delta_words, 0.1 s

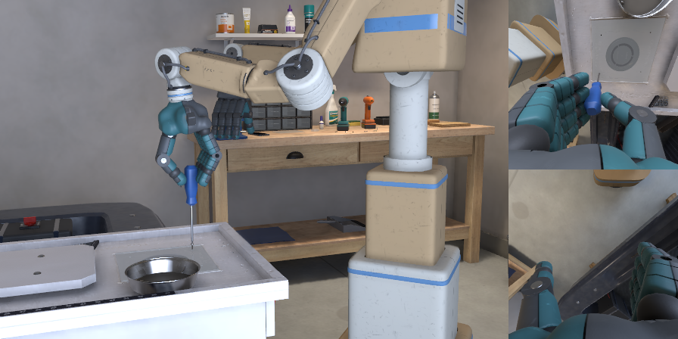R -61 178 2003, 0 100 0, -47 0 -89, 156, tips 0 -96 181, 43 93 184, 14 93 184, -14 93 184, -43 93 184. L -156 223 1332, 9 99 7, -95 11 -30, 19, tips 0 27 179, 43 -18 183, 14 -18 183, -14 -18 183, -43 -18 183. Camera 415, 0 16 99, 100 2 0

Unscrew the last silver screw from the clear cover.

R right 0 tipaway 0 L down 5 near 2 cw 8 close 15t500478492i500510496m500510496r500511496l500510496
